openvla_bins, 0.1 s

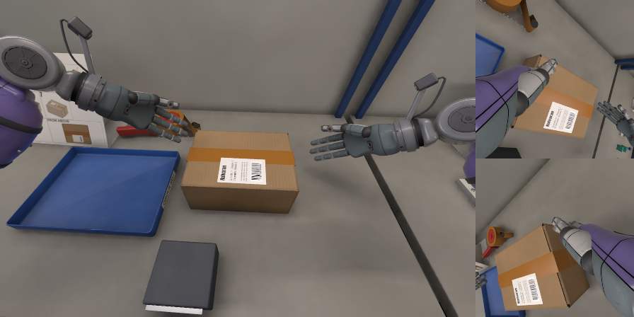R 184 -25 423, -97 25 7, 7 -1 100, 30, tips 56 103 74, 27 143 97, 4 153 102, -18 145 98. L -118 -74 382, 93 36 0, 2 -5 -100, 27, tips 55 -104 74, 27 -141 100, 4 -151 105, -18 -145 97. Base. Head 3 49. Camera 492, 0 -65 -76

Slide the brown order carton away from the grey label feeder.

123 128 130 111 133 139 79 128 128 128 128 128 128 128 128 128 128 128 128 124 134 138 113 121 116 74 128 128 128 128 128 128 128 128 128 128 128 128 128 128 128 128 128
